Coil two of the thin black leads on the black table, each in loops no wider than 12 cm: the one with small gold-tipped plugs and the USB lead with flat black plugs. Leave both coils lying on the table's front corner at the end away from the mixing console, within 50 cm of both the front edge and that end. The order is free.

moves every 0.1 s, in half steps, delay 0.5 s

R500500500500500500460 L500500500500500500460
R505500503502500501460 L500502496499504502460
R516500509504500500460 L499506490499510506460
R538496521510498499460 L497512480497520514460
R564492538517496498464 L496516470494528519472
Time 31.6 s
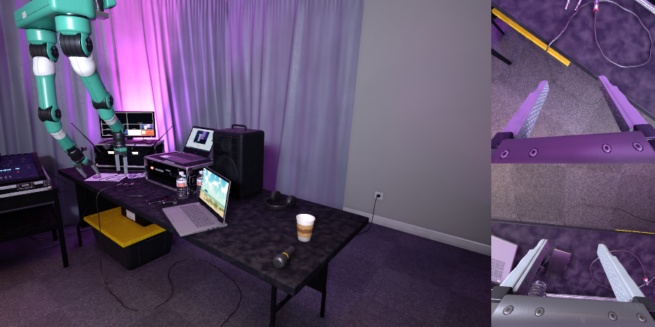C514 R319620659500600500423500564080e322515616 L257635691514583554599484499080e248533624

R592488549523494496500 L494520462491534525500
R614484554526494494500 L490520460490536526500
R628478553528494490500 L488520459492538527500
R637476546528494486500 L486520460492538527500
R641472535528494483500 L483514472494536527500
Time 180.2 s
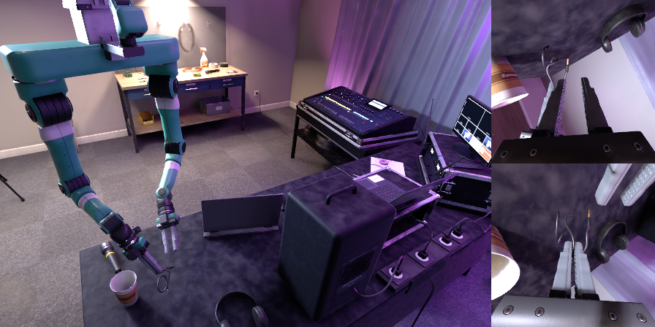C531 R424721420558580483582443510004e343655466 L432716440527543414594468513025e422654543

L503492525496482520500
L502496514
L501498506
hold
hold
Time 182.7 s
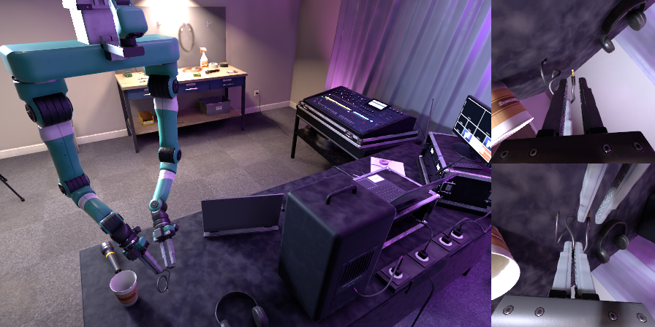C531 R424721420558580483582443510004e342655466 L432724429534545417585447506018e419655524

hold
hold
hold
hold
hold
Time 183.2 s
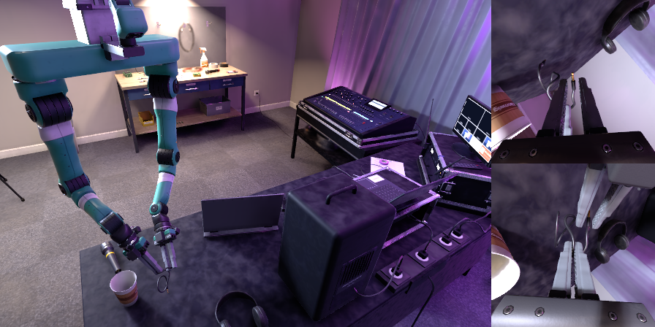C531 R424721420558580483582443510004e343655466 L433726426534545417585447506018e418654520

R500500500498496502500
R500500500485478506500 L497498508
R500500498468456510500 L494496513
R500500500452434514500 L491494523
R500500500443420517500 L491492527
R500500500441418519500 L491492527
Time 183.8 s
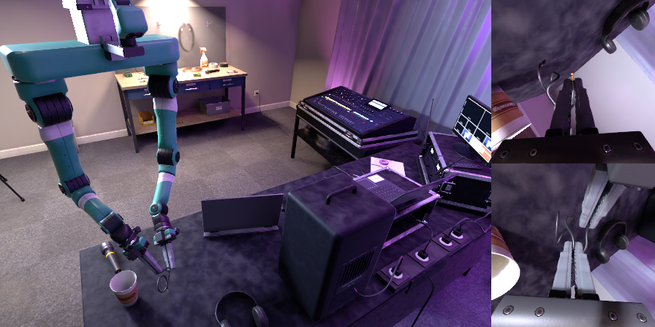C531 R424721420558580483582443510004e343655466 L433726426534545417585447506005e418654520

R500500500443422517500 L493494525
R500500500454438514500 L496498520
R500500500468456510500
R500500498494492501500 L500502500
R500500498515522494500 L501502490
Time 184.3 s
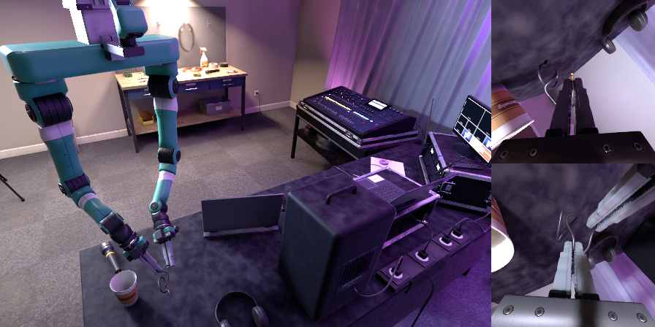C531 R424721420558580483573459554004e343655466 L432725430534546418585448506005e419655525

R500500498527540491500 L502502486
R500500500529540492500 L501500488500500500515
R500500500521528495500 L501500492
hold
R500500500504506499500
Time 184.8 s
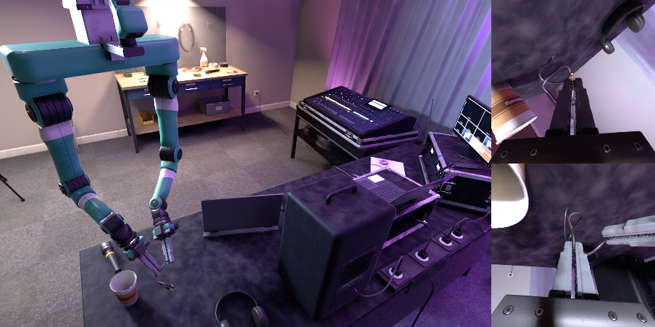C531 R424721420557580483552480583004e343655466 L431724433534545417585447506006e419655528

hold
L497496506497496506500
L494492513497492512503
L491486527493486521500
L491480537488482529500
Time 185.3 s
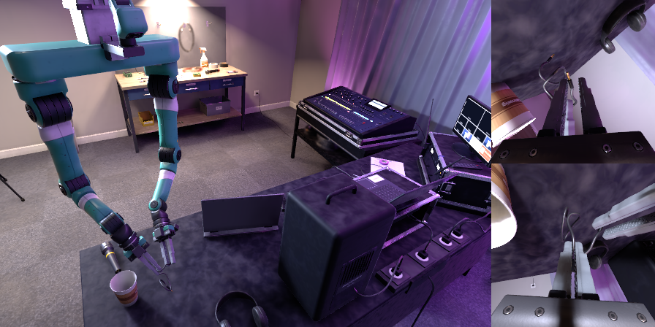C531 R424721419557580483568465565004e343655466 L432724431534545417585447506021e419655525

L494474546486480534500
L502470551485478536500
L507468553485478536500
L511466556485476536500
L513466556485476536500
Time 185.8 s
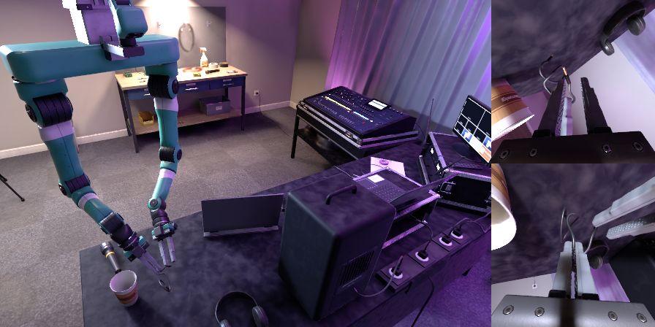C531 R424721419557580483568465564004e343655466 L431723433534546418588454512024e420655530

L513466554486478534500
L512472546488482529500
L508480533491486523500
L504488519
L503494508
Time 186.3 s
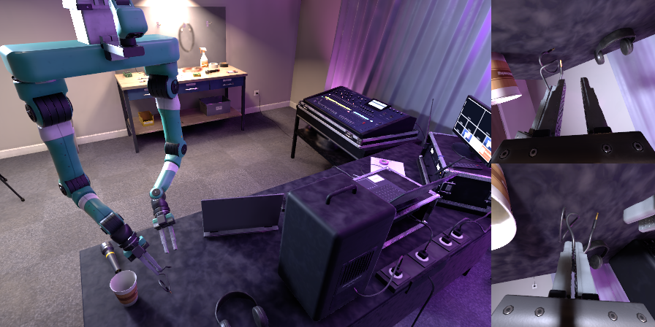C531 R424721419558580483568465564004e343655466 L431717444535546419593481530024e424654544

L502498502498498502500
hold
hold
hold
hold
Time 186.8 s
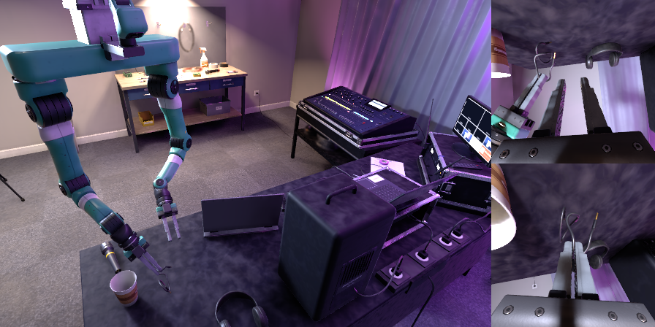C531 R424721420557580483568465564004e343655466 L433712452536547420591500541024e427652552

L497508490503504494500
L493518475506508487497
L487534456509514479500
L481544443510518471500
L478552435512522467500
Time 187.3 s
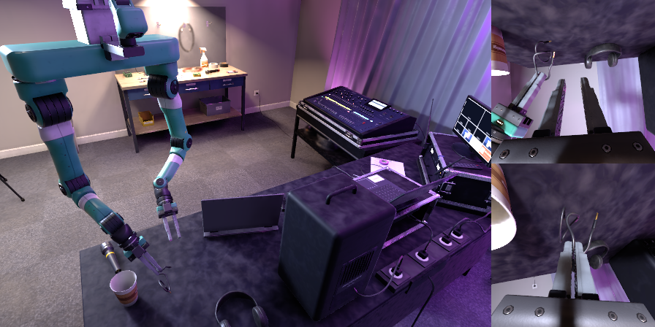C531 R424721419557580483568465564004e343655466 L433712452536547419591500541024e427652551

L478552431512524467500
L486548436512520471500
L493542443511516479500
L500534454508508487497
L507526461
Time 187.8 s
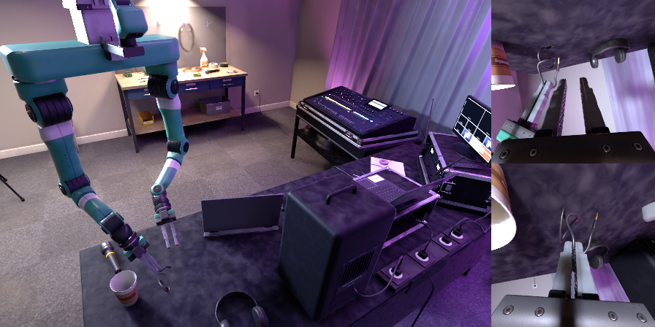C531 R424721419557580483568465564004e343655466 L431717445536546419593487534021e424654544

L510518471
L509514479
L505508489
hold
hold
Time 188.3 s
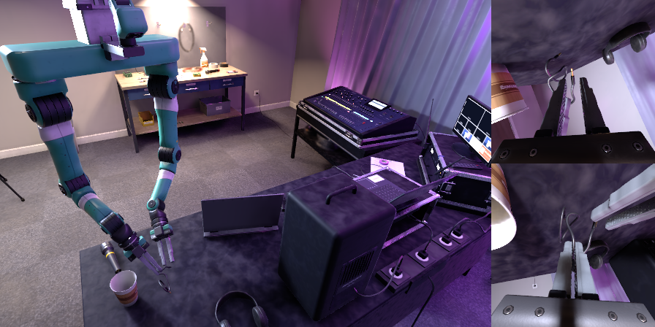C531 R424721419557580483568465564004e343655466 L429727432534545418592468521018e418654523

L500502500500500500483
hold
L500500500
hold
hold
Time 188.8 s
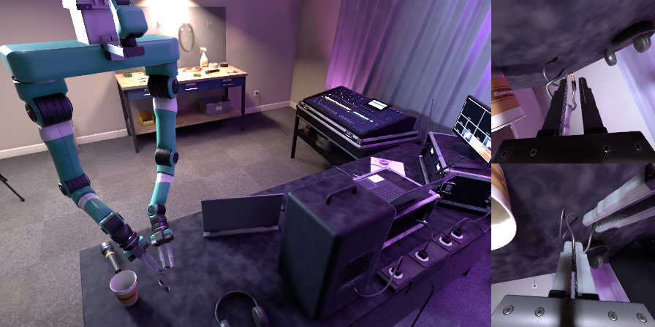C531 R424721419557580483568465564004e343655466 L430728429534546418592468521018e417654518

hold
R500500500498496500500
R500500500483478504500 L497498506
R500500500467454510500 L495498511
R500500500448428516500 L490496519
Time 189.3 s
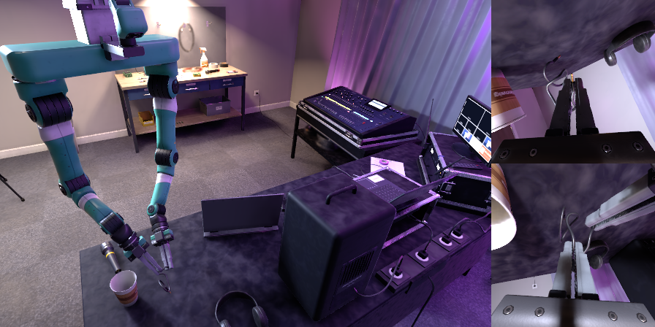C531 R424721419557580483568465564004e343655466 L430729429534546418592468521006e417654518

R500500500435408520500 L487496525
R500500500429402521500 L485494526
R500500500431404522500 L487496525
R500500500441420519500 L491498521
R500500500458442513500 L494500513
R500498500490486503500 L501500504
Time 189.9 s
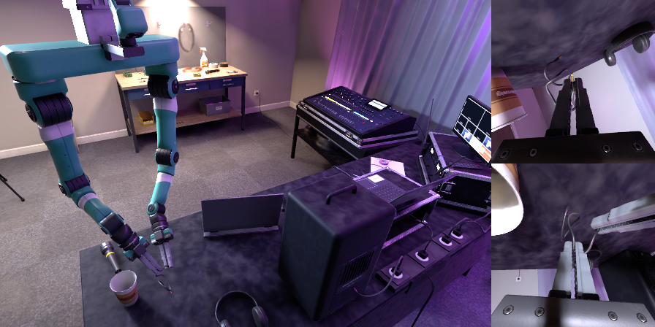C531 R424721419558580483548484586004e343655466 L429728431534546418592468521006e417654522

R500500500521530493500 L507500495
R500500498544564485500 L510500487
R500500498552574484500 L510498485500500500515
R500500500540556487500 L507498489
R500498500523532493500
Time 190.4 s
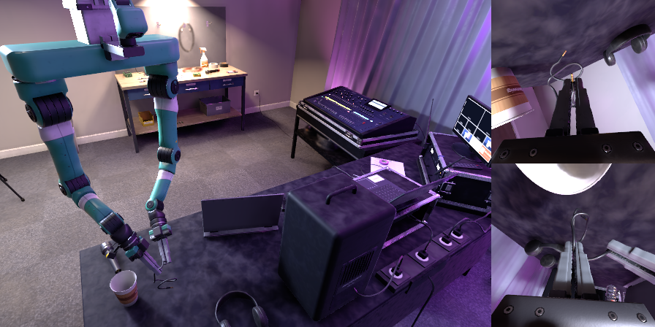C531 R424721420557580483495524597004e343655466 L427728435534546418592468521006e418655525

hold
R500500500 L498498500
L495494509497498506500
L491488521497494512504
L493476539494488517500
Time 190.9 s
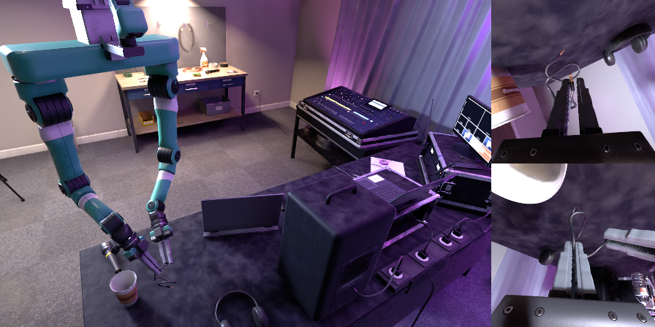C531 R424721419558580482531499595004e343655466 L429727433534546418593468521021e418655524

L498466550491484523500
L507458557491482525500
L517452557491484525500
L525450558491484525500
L526450554489484525500
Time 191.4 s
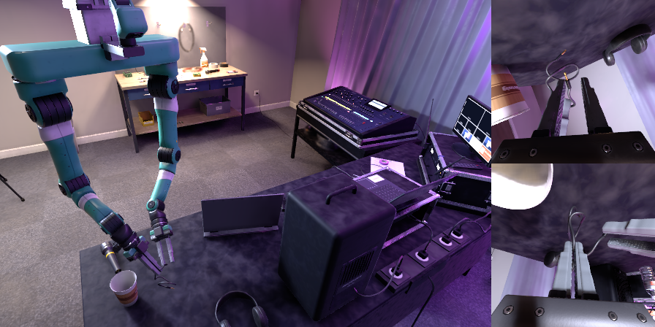C531 R424721419558580483534496594004e343655466 L428726435534546418593472523025e419655529

L523458545491486521500
L516468534492490515500
L510480519
L505490511498496504500
L502496502
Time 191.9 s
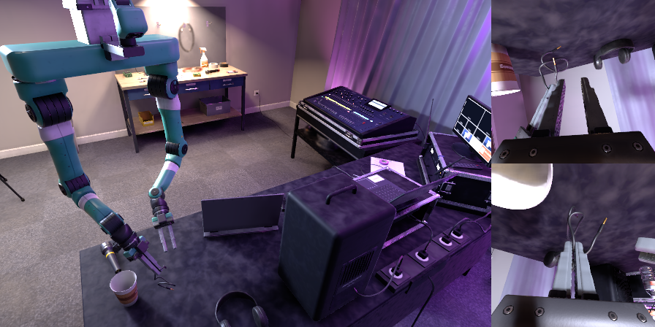C531 R424721419558580483533496594004e343655466 L430717446536547419593491535025e425653546

hold
hold
R500500500513518496500
R500500500529540492500
R500500500550568484500
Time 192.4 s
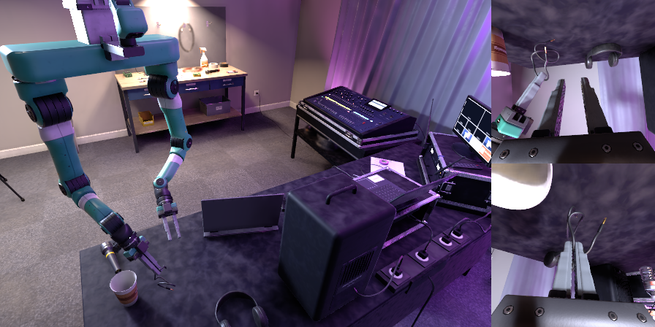C531 R424721420558580483534496594004e343655466 L433712452536547419591500541025e427652552

R500500500565588480500
R500500500573602477500
R500500500578608476500
R500500500580610476500
R500500500582612476500
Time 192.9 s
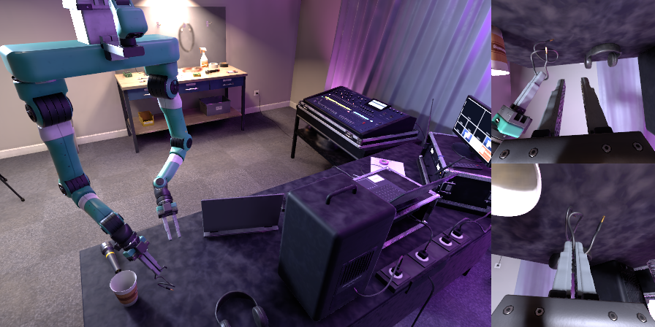C531 R424721420558580483550482585004e343655466 L433712452536547420591500541025e427652551

R500500500582612476500
R502500500578606476500
R512500498555582481500
R527504495530554486500
R547508492513538492500
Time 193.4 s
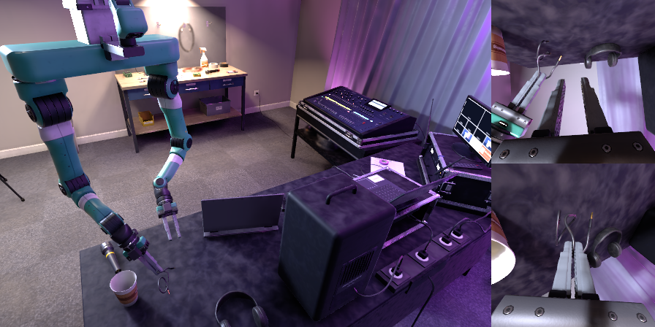C531 R424721420558580483582445518004e343655466 L433712452536547420591500541025e427652551

R562512490507534491500
R570514489505536491500
R566518490503534492500
R545528498505526495500
R522540503506520499500
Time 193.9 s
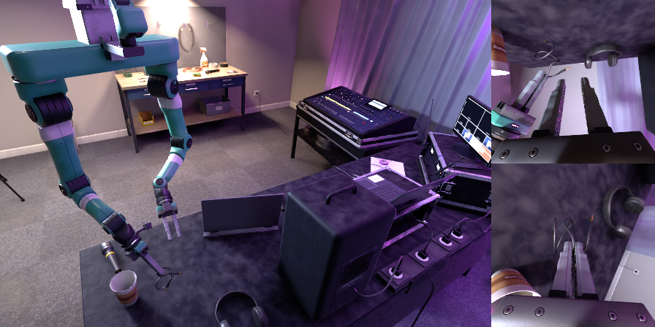C531 R427722419558579480562442448004e343655465 L433712452536547420591500541025e427652551

R499552508506514501500
R487558510505510505500
R483560510507508505500
R481560510507508505500
R483558510507508505500
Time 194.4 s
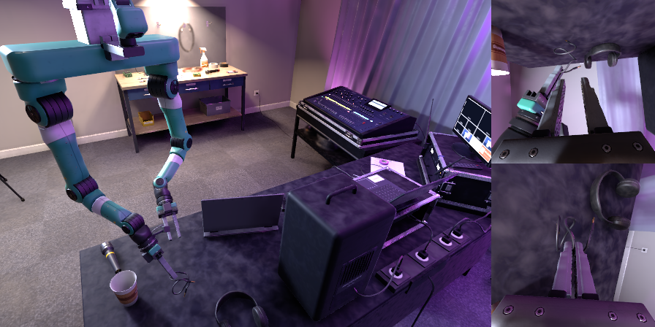C531 R439726417556577470546441433004e353655460 L433712452537547420591500542025e427652551

R483556510505508505500
R487548508
R491538507
R496526503
R496518503502500502512
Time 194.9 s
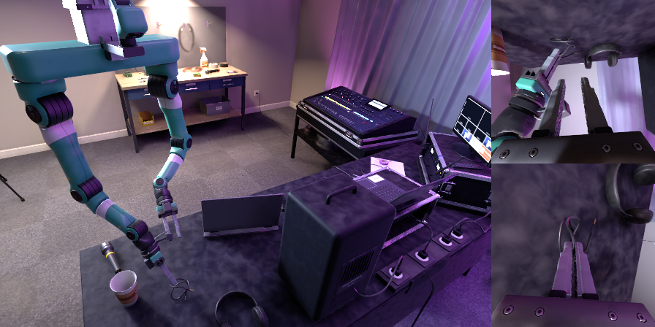C531 R436739419551581470542446427004e359654458 L433712452537547420591500541025e427652551

R496510500500500502500
hold
hold
hold
R494496497
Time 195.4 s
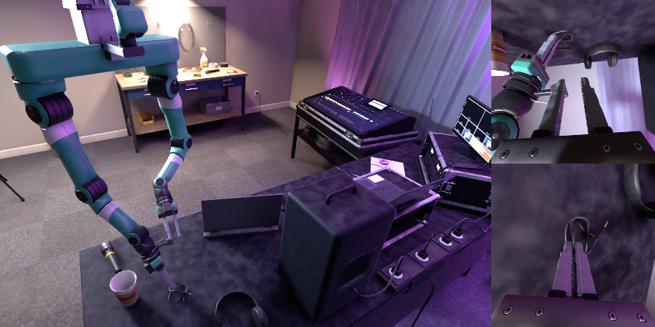C531 R434747421549582470541448425004e363653456 L433712452537547420591500541025e427652551

R490490499
R486482502
R481474506
R483462510494498499500
R485454510494498497500
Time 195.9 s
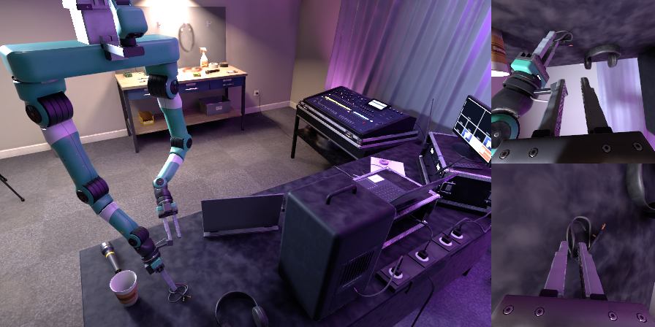C531 R434747421549582472541450424016e364653455 L433712452537547420591500542024e427652551

R493440509493496493500
R499428508493494491500
R505422507493494489500
R505422507495494491500
R505436507495494491500
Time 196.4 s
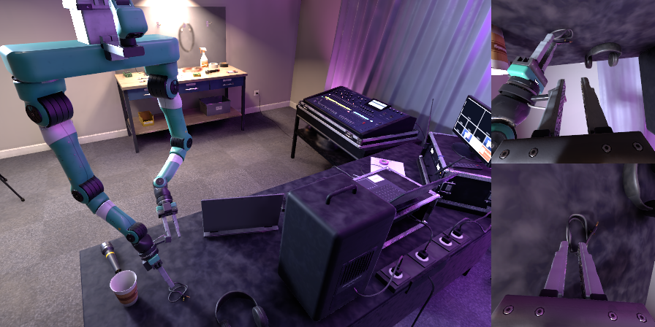C531 R431742422549582471541449425016e356654459 L433712452536547419591500541025e427652552

R503452504
R502472502
hold
hold
hold
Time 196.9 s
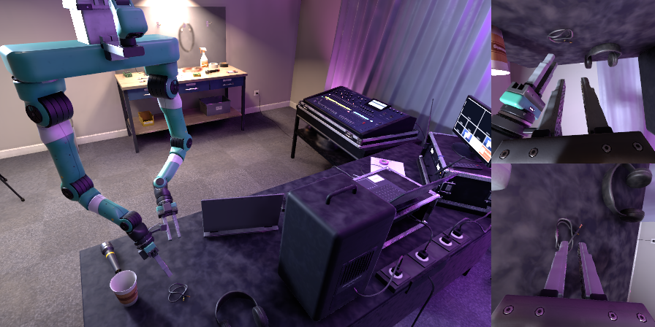C531 R432728424554578469541444428016e347655462 L433712452536547419591500541025e427652551

hold
R500496500496498500508 L504488500496500500500
R498488498492494499500 L508472503490500499500
R499470494484490498500 L515440508482500498500
R499452490476486495500 L523410513474500497500
R498436486469482494500 L524380519466502496500
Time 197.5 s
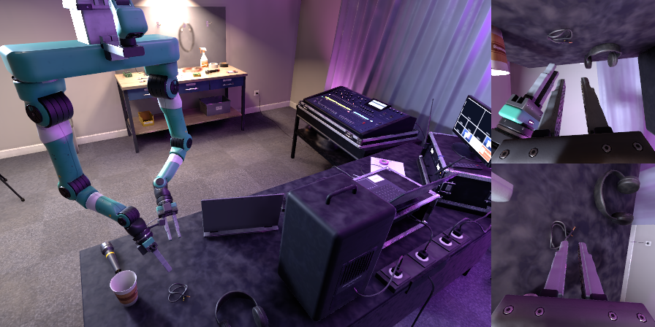C531 R432723424556577469541442429016e344655464 L433712452536547420591500541025e427652551

R496426483463478493500 L525364525460502495500
R493420479460478495500 L527356530461502493500
R489418472458480497500 L530358532461500491500
R479424457457484503500 L544370534463492489500
R469432442457488509500 L558384536463482487500
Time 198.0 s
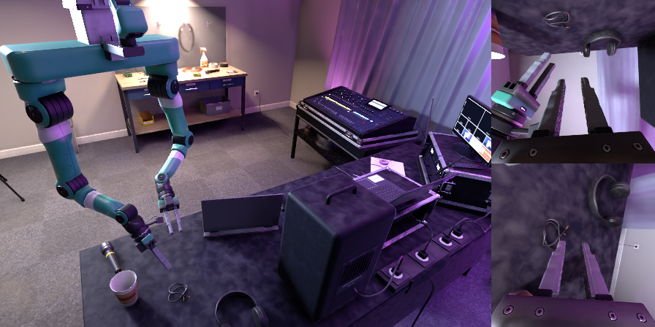C531 R432718423559573466544435438024e341655465 L436701453537538415591504541025e428650556

R457440428458492515500 L574398540465474488500
R448446419457494519500 L583406545468468486500
R440448418459496523500 L586410555468466482500
R436450419459496525500 L585414563470464480500
R433450423460498527500 L578416572475464477500
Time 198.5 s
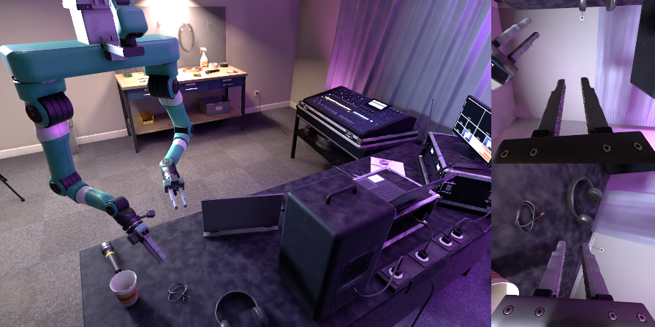C531 R429702417566560456550420466024e334653468 L442674460539513409591509540025e428643571

R431450427460498529500 L571418577479464475500
R430450433462498529500 L561424578483464474500e380492461
R425450438462498531500 L554428571485468472500e383498439
R425450442464498534500 L546432552486474470500e405508422
R422450446465500534500 L540430531484480468500
